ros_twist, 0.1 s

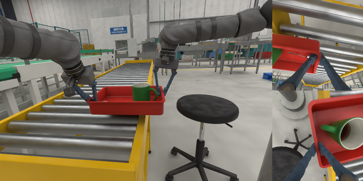R 497 8 104, 5 13 -99, 34 93 14, 3. L 512 318 104, 46 -17 -87, 35 94 0, 3. Camera -43 245 304, 93 -20 -30, -23 -97 -5

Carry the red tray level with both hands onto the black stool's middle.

right_twist: {linear: {x: 0.031, y: -0.243, z: -0.001}, angular: {x: 0.00, y: 0.00, z: 0.00}}
right_gripper: {position: 0.000}
left_twist: {linear: {x: 0.038, y: -0.242, z: -0.002}, angular: {x: 0.00, y: 0.00, z: 0.00}}
left_gripper: {position: 0.000}
